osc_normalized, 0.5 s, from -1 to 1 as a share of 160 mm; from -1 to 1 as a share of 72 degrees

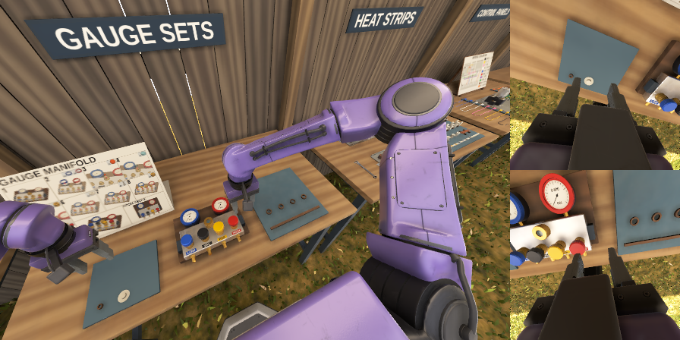R 426 -118 149, 0 0 -100, 3 -100 0, 46. L 427 306 143, 0 0 -100, 19 -98 0, 50. Base. Camera 124 -31 643, 64 -28 -72, -40 -92 0

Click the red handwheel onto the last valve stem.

[0.067, -0.693, 0.014, 0.000, 0.000, 0.000, 0.01, 0.000, 0.000, 0.000, 0.000, 0.000, 0.000, -0.06, 0.000, 0.000, 0.000]
